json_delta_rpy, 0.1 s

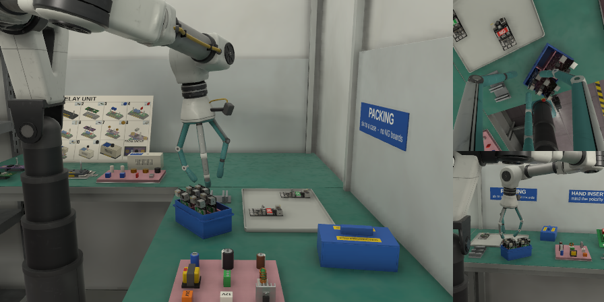R 462 -120 907, 12 8 -99, -80 -58 -14, 58, tips 0 -35 199, 31 17 199, -30 18 199. Camera 522 -1037 1162, -1 98 -20, 100 1 0

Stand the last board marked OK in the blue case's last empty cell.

{"arm": {"position": {"x": 7.5, "y": 4.1, "z": 7.5}, "rotation": {"roll": 0.0, "pitch": -1.0, "yaw": -1.0}}}
